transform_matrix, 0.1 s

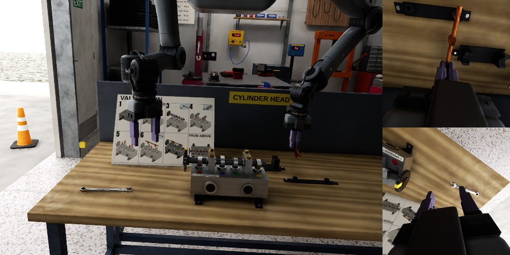R 279 -248 202, 0 0 -100, 65 -76 0, 60. L -17 304 111, 0 0 -100, -8 -100 0, 7. Base. Camera 1116 -78 495, -96 -3 -28, -5 100 4
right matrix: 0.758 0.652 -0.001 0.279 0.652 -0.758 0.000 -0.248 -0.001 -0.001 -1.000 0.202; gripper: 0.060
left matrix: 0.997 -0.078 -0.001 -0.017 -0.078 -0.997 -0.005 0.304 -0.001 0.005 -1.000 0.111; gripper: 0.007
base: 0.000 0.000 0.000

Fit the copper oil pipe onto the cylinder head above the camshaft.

right matrix: 0.758 0.652 -0.001 0.279 0.652 -0.758 0.000 -0.248 -0.001 0.000 -1.000 0.203
left matrix: 0.973 -0.231 -0.001 0.007 -0.231 -0.973 -0.005 0.275 0.000 0.005 -1.000 0.148; gripper: 0.000
